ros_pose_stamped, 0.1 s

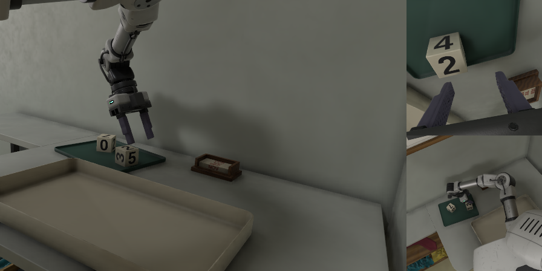R 771 119 81, 7 -44 -89, 100 3 7, 61. Base. Camera 203 -515 299, 78 58 -23, 61 -79 10
pose: {position: {x: 0.7714, y: 0.1190, z: 0.0806}, orientation: {x: 0.682, y: 0.694, z: -0.136, w: 0.186}}
gripper: {position: 0.0607}
base: {forward: 0.0000, left: 0.0000, turn_left: 0.000}

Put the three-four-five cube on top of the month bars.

pose: {position: {x: 0.7501, y: 0.1536, z: 0.0759}, orientation: {x: 0.684, y: 0.671, z: -0.199, w: 0.206}}
base: {forward: -0.0002, left: -0.0001, turn_left: 0.000}
